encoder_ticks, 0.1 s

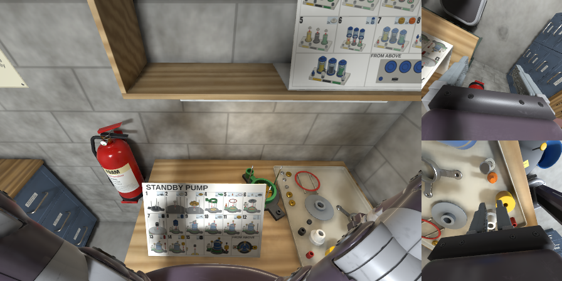R joints 57 24 31 102 1 23 -132, 253 -486 97, 1 0 -100, -96 29 -1, 22. L joints 69 -10 22 136 0 32 -52, 136 386 216, 0 -1 -100, -30 95 -1, 94. Torso joints 804. Base. Camera 23 0 805, 72 1 -69, 1 -100 0
2699,2320,2398,3210,2060,2308,551,22,2837,1937,2303,3591,2051,2413,1454,94,804,0,0,2048

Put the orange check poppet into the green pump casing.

2741,2349,2396,3181,2056,2307,590,22,2836,1937,2304,3591,2051,2413,1455,94,804,0,0,2048
